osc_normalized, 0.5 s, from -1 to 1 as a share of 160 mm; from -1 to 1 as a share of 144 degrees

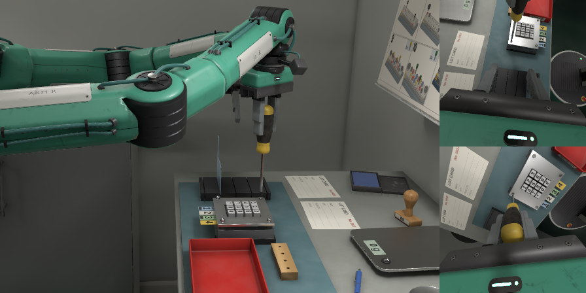R 696 75 214, -1 1 -100, -78 -63 0, 29. L 689 224 196, -1 -70 -72, -100 1 0, 52. Base. Camera 485 -1105 559, 10 95 -31, 100 -9 3

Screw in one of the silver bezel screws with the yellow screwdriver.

[0.000, -0.001, 0.056, -0.001, 0.000, 0.237, 0.65, 0.000, 0.000, 0.000, 0.000, 0.000, 0.000, 0.05, 0.000, 0.000, 0.000]
